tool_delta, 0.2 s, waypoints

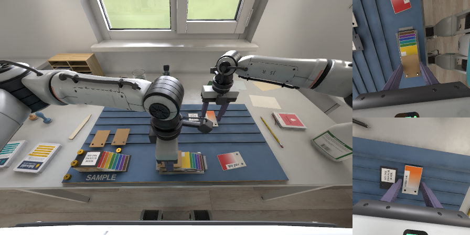R 166 423 370, 0 100 0, 100 0 1, 66. L -21 393 163, 0 100 0, 1 0 -100, 57. Base. Head 0 49. Camera 458, 0 75 66, 100 0 0

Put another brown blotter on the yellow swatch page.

R500500504500500500488 L500500507500501500515 B500500500
